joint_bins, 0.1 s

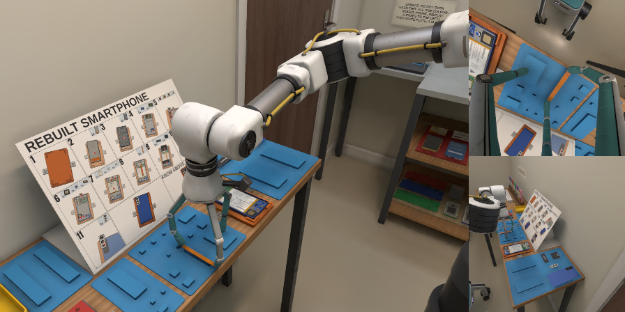R joints 72 14 -96 101 70 -86 3, 492 73 22, 0 -3 -100, 7 100 -3, 97, tips 0 -52 199, 49 29 200, -49 28 200. Torso joints 421. Base. Camera 149 524 612, 44 -72 -54, -85 -53 1

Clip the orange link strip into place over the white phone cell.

130 134 129 133 131 126 126 120 128 128 128 127 128 128 129 128 128 128 128 128 128
